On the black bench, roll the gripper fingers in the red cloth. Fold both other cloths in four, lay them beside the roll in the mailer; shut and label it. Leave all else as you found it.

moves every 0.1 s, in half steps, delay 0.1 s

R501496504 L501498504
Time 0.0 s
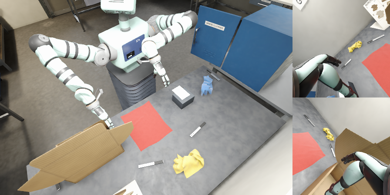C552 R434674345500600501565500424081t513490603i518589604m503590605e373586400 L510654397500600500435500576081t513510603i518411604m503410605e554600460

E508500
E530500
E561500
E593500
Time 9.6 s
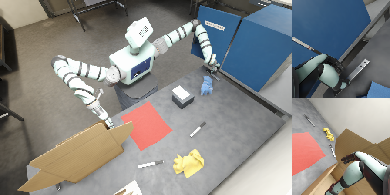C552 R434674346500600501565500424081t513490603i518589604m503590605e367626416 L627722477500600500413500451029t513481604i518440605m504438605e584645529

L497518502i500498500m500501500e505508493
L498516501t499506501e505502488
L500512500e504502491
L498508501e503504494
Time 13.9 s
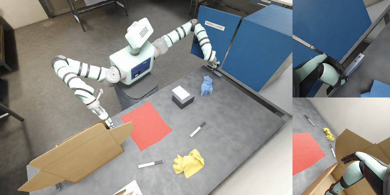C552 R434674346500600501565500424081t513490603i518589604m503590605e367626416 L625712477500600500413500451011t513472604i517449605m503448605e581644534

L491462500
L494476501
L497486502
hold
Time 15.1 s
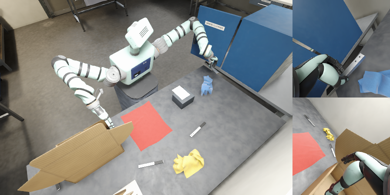C552 R434674346500600501565500424081t513490603i518589604m503590605e367626416 L611696467501600500406501467011t513472604i517449605m503448605e581641533

L430472445500524500500e505472460
L432478444498524501500e503468457
L435484447499524503500
L433492446501524502500
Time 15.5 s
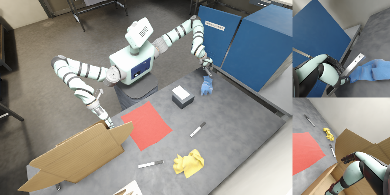C552 R434674346500600501565500424081t513490603i518589604m503590605e367626416 L596691455501600500401501485011t513472604i517449605m503448605e582634524

L432496444500522500500
L431498443498522501500
L428498442499522503500
L428498442499524503500
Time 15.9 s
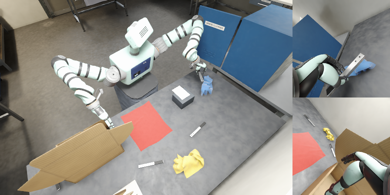C552 R434674346500600501565500424081t513490603i518589604m503590605e367626416 L581691442501600500400501502011t513472604i517449605m503448605e582629509

L430498441498524501500
L430500441498522501500
L430500441498522501500
L431500443498524501500
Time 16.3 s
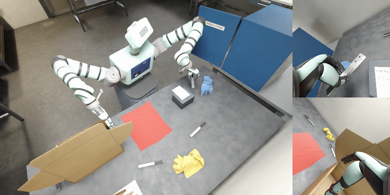C552 R434674346500600501565500424081t513490603i518589604m503590605e367626416 L565691429501600500402501519011t513472604i517449605m503448605e578624492

L431498443498524501500t500482494
R499496503 L431498443498524501500
L430500441498524501500
L430502441498522501500
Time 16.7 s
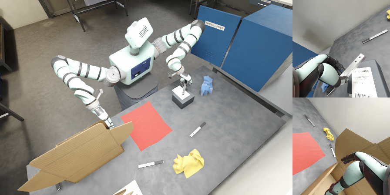C552 R434674345500600501565500424081t513490603i518589604m503590605e367626416 L550692415501600500407501537011t512473604i517449605m503448605e572623476

L432504442499522503500
L434506441499524503500
L435510442498524501500
L438512443498520501500e470528439
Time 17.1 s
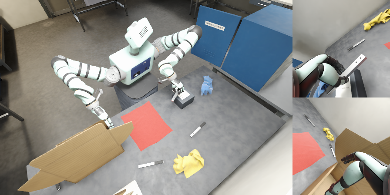C552 R434674345500600501565500424081t513490603i518589604m503590605e367626416 L537693404501600501413500550011t512473604i517449605m503448605e566624465

L442514446498518501500e472534442
L444518446497518502500
L446518445497516502500
L446520445498516501500t502481492i500511496
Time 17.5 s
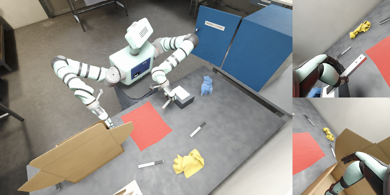C552 R434674345500600501565500424081t513490603i518589604m503590605e367626416 L522698389500600501423500563011t512473604i517449605m503448605e557632449

L448524444497516499500
L448526444497516499500
L448526444498516501500
L451526445497516502500
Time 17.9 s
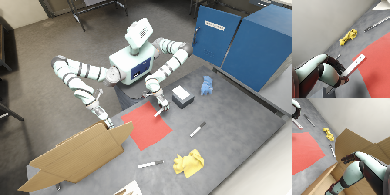C552 R434674345500600501565500424081t513490603i518589604m503590605e367626416 L510703377501600501431500572011t512473604i518449605m503448605e547640439

L451526445497518502500
L449526446498518501500
L449524446498516501500
L454528450496516500500
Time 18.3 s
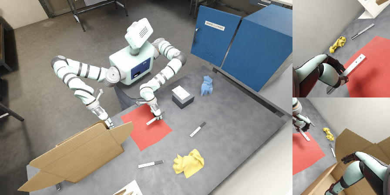C552 R434674345500600501565500424081t513490603i518589604m503590605e367626416 L498710364500600501440499580011t512473604i518449605m503448605e536650432

L462530457496514500500e460562479
L475530473497508502500t503482493m501508496e476564486
L488530486e486554492
L497532495e493542495
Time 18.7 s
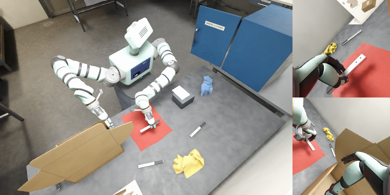C552 R434674345500600501565500424081t513490603i518589604m503590605e367626416 L491717356500600501447500585011t512473604i518449605m504448605e530662429

L501532502
L500526504
L499518503
L501512502
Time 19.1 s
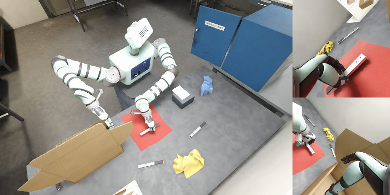C552 R434674345500600501565500424081t513490603i518589604m503590605e367626416 L490724355500600500447500585011t513473604i518449605m504449605e530667429

L502510503
L502506503
L499502503
hold
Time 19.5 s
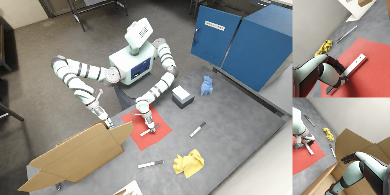C552 R434674345500600501565500424081t513490603i518589604m503590605e367626416 L491727355500600499447500585011t513473604i518449605m504449605e530668429

hold
L502496503
hold
hold
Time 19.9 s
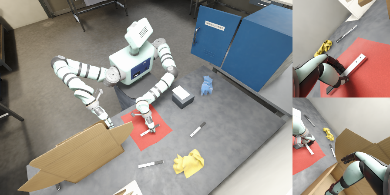C552 R434674345500600501565500424081t513490603i518589604m503590605e367626416 L491727355500600499447500585011t513473604i518449605m504449605e530668429

hold
L500496504
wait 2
Lt502486496i499509497m500506498
Lt501495499i500503499m500502499
Lt500501500i500499500m500499500
Lt500501500
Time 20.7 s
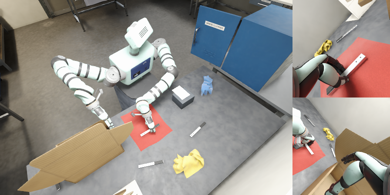C552 R434674345500600501565500424081t513490603i518589604m503590605e367626416 L491727355500600499447500585013t513474604i518449605m504449605e530668429

Lt500501500i500498500m500498500
Lt500502500i500498500m500497500
Lt500505500i500494500m500495500
Lm500495500
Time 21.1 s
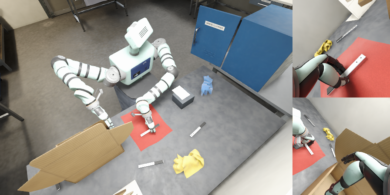C552 R434674345500600501565500424081t513490603i518589604m503590605e367626416 L491727355500600499447500585017t513476604i518446605m504446605e530668429

hold
hold
hold
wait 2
L502488503
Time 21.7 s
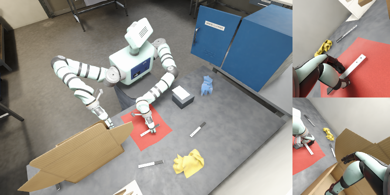C552 R434674345500600501565500424081t513490603i518589604m503590605e367626416 L491727355500600499447500585026t513480604i518442605m504441605e530668429

L502478503e497480499
L500464504
L502450503
L513450502e506466503
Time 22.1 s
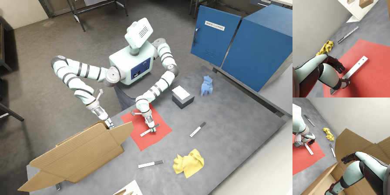C552 R434674345500600501565500424081t513490603i518589604m503590605e367626416 L491721356500600499447500585026t513480604i518442605m504441605e531663429

L527456503t500501500i499499500m499499500e515466506
L553468504502498499500
L579480506500496500500
L593488505500494500500
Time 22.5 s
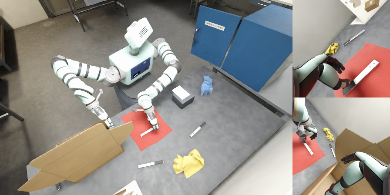C552 R433674345500600501565500424081t513490603i518589604m503590605e367626416 L500713356500600500446500584027t513481604i517441605m503441605e539657432

L594490504500494500500i500499500
L593488505500494500500
L593488505t500501500m500499500
L593488505500496500500
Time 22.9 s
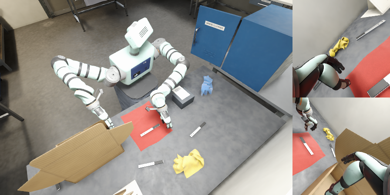C552 R434674345500600501565500424081t513490603i518589604m503590605e367626416 L521712356500600499443500582028t513481604i517440605m503440605e552657437

L593492505500494500500
L592494503499494498500
L591496502499494498500
L583502501
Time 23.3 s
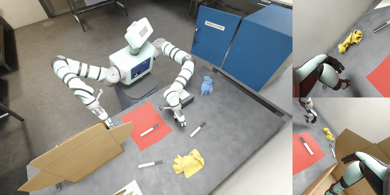C552 R434674345500600501565500424081t513490603i518589604m503590605e367626416 L541711356500600499439501580029t513482604i517440605m503440605e562659443

L573508500500496500500
L569510500500494500500
L568514498
L564516496499496498500
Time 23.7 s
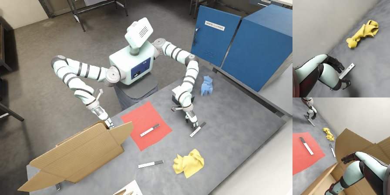C552 R434674345500600501565500424081t513490603i518589604m503590605e367626416 L558713356500600500437500577029t513482604i517440605m503440605e566662446

L558516497499496498500
L543510499
L526506501500498500500
L513502502
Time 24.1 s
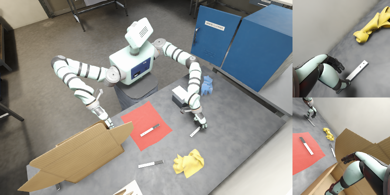C552 R434674345500600501565500424081t513490603i518589604m503590605e367626416 L569717354500600500435500576029t513482604i517440605m503440605e567666446

hold
hold
hold
hold
L500500504
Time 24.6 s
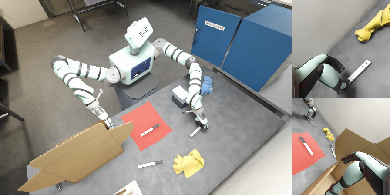C552 R434674345500600501565500424081t513490603i518589604m503590605e367626416 L570717354500600500435500576029t513482604i517440605m503440605e566666446

L499504503
L499512503
L499518503e496506498
L501520502500502500500
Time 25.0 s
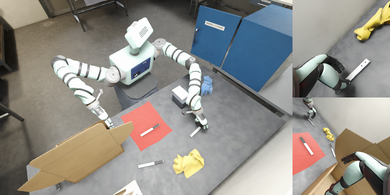C552 R434674345500600501565500424081t513490603i518589604m503590605e367626416 L570721354500600500435500576029t513482604i517440605m503440605e566667446

L501520502
L500520504
L500520504498502501500
L499514503
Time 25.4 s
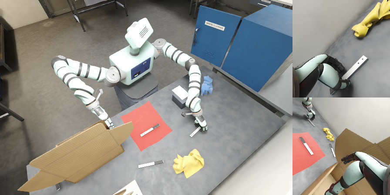C552 R434674345500600501565500424081t513490603i518589604m503590605e367626416 L570726354500600500436500577029t513482604i517440605m503440605e566670446

L499508503
hold
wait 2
Lt500495500i500504500m500505500
hold
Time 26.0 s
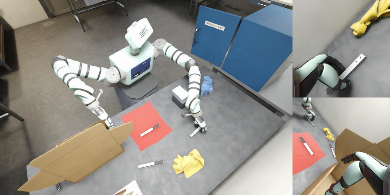C552 R434674345500600501565500424081t513490603i518589604m503590605e367626416 L570727354500600500436500577029t513482604i517440605m503440605e566670446

Li500504500
Lt500496500i500504500m500505500
Lt500496500i500504500m500505500
Li500504500
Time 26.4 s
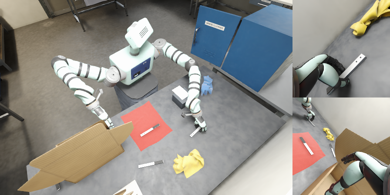C552 R434674345500600501565500424081t513490603i518589604m503590605e367626416 L570727354500600500436500577018t513476604i517445605m503446605e566670446

Lt500496500i500504500m500505500
Lt500501500i500504500m501500500
Lt500499500i500501500m500501500
Lt501492498i500504499m500503499
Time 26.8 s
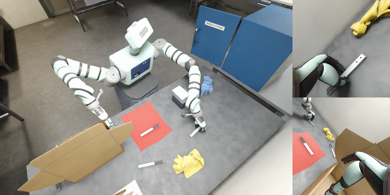C552 R434674345500600501565500424081t513490603i518589604m503590605e367626416 L570727354500600500436500577015t513476605i517448605m503448606e566670446

Lt502483495i500508497m500506498
Lt502478492i500511495m501507497
Lt502480492i500511495
Lt502480492i499512495m501508496
hold
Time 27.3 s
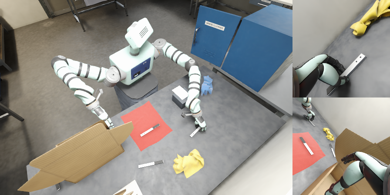C552 R434674345500600501565500424081t513490603i518589604m503590605e367626416 L570727354500600500436500577011t513472604i518449605m504449605e566670446

Lt501481493
hold
hold
L500492504
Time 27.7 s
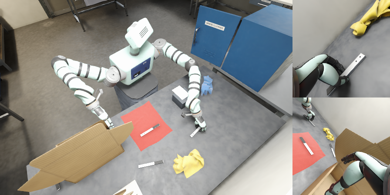C552 R434674345500600501565500424081t513490603i518589604m503590605e367626416 L570727354500600500436500577011t513473604i517449605m504449605e566670446

L500486504
L499480503
L498468504
L493454504
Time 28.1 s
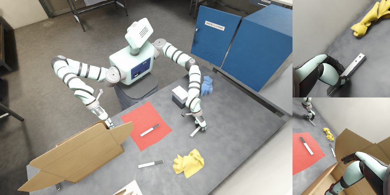C552 R434674345500600501565500424081t513490603i518589604m503590605e367626416 L570725354500600500436500577011t513473604i517449605m504449605e567668446

L486446503
L478444506
L467450507
L451462507502502499500
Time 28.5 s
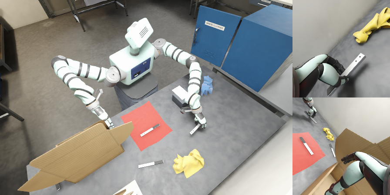C552 R434674345500600501565500424081t513490603i518589604m503590605e367626416 L566714354500600499436500577011t513473604i517449605m504449605e566662446

L436478509502504499500
L424490511500504500500e482482489
L415496512500504500500
L413498513500504500500
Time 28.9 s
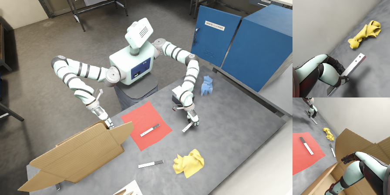C552 R434674345500600501565500424081t513490603i518589604m503590605e367626416 L551710356501600500438501579011t513473604i517449605m504449605e563658444

L413500513501504502500
L413498513501506502500
L413498513
L415500512500504500500
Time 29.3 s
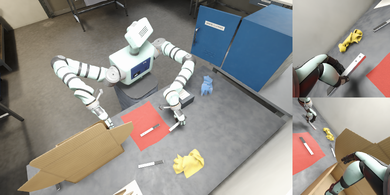C552 R434674345500600501565500424081t513490603i518589604m503590605e367626416 L531711358500600500441500581011t513473604i517449605m504449605e556656440

L415498512500504500500
L415498512500504500500
L415498512500506500500
L415500512
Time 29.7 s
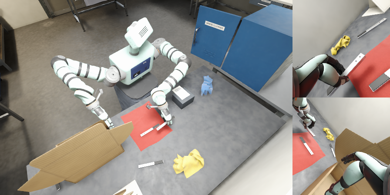C552 R434674345500600501565500424081t513490603i518589604m503590605e367626416 L512711360501600500443500582011t513473604i517449605m504449605e547655435

L415500512499504503500
L415500512498504501500
L426504512500504500500
L448510509500504500500
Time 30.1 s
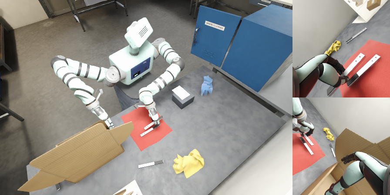C552 R434674345500600501565500424081t513490603i518589604m503590605e367626416 L493712362500600500446501584011t513473604i517449605m504449605e535655431

L467518507
L484524504
L493528504
L499528503
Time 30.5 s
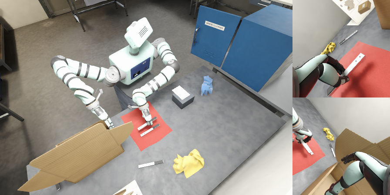C552 R434674345500600501565500424081t513490603i518589604m503590605e367626416 L487717363500600500447500585011t513473604i517449605m504449605e531658430

L499526503
L499520503
L500514504
L502510503
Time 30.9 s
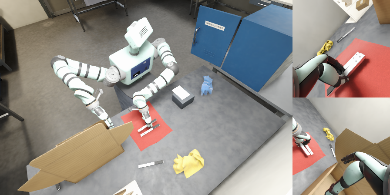C552 R434674345500600501565500424081t513490603i518589604m503590605e367626416 L486723363500600500447500585011t513473604i517449605m504449605e531661429

L501508502
L499508503
L499506503
L500504504
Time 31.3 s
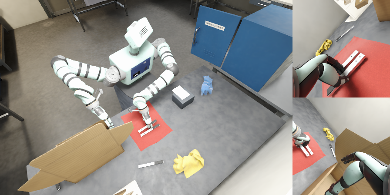C552 R434674345500600501565500424081t513490603i518589604m503590605e367626416 L486726363500600500447500585011t513473604i517449605m504449605e530663429

hold
L501498502
L501498502
hold
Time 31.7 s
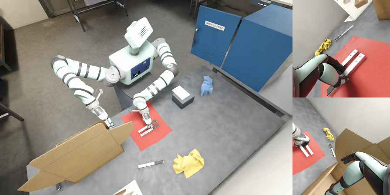C552 R434674345500600501565500424081t513490603i518589604m503590605e367626416 L486727363500600500447500585011t513473604i517449605m504449605e530663429

hold
Lt500490497i500506498m500504499
Lt500499500i500501500m500501500
Lt500501500i500499500m500499500
Lt500501500i500498500m500498500
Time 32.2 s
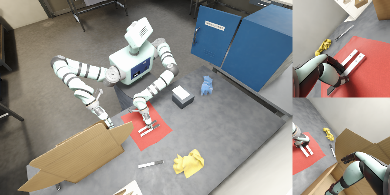C552 R434674345500600501565500424081t513490603i518589604m503590605e367626416 L486727363500600499447501585013t513474605i517448605m504449605e530663429

Lt500501500i500498500m500497500
Lm500498500
Lt500500499m500498500
hold
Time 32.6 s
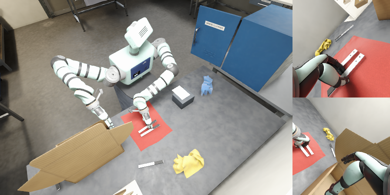C552 R434674345500600501565500424081t513490603i518589604m503590605e367626416 L486727363500600500447501585016t513476605i517446605m504447605e530663429

Li500501500
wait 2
L499494503m500498500
L499490503
L499482503m500499500
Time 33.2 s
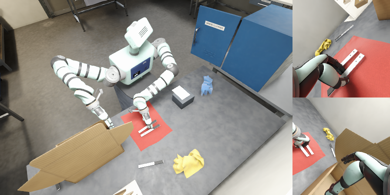C552 R434674345500600501565500424081t513490603i518589604m503590605e367626416 L486727363500600500447500585017t513476604i517447605m504446605e530663429

L500476504m500501500
L502472503t500501501i500499500m500501500
L504468502t500503500i500496500m500498500
L509456504500502500500
